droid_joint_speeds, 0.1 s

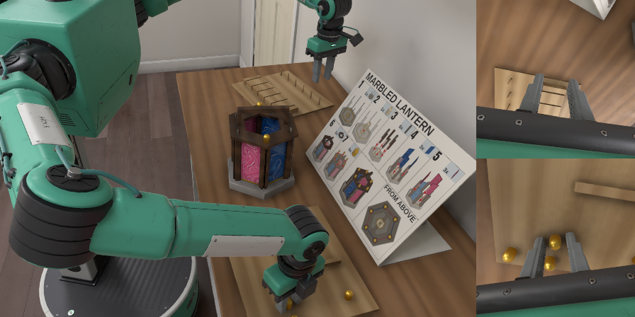R joints 99 50 -124 88 -82 63 -100, 624 -374 23, -1 0 -100, 71 70 -1, 29. L joints 109 42 -113 88 -75 81 -7, 652 273 195, -1 0 -100, -75 -66 1, 33. Torso joints 608. Base. Camera 599 -825 740, -14 77 -63, 98 18 1

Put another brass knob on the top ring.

[0.01, 0.01, 0.00, 0.01, 0.01, 0.01, 0.00, 1.00, 0.00, 0.00, 0.00, 0.00, 0.00, 0.00, 0.00, 0.70, 0.000, 0.000, 0.000, 0.00]
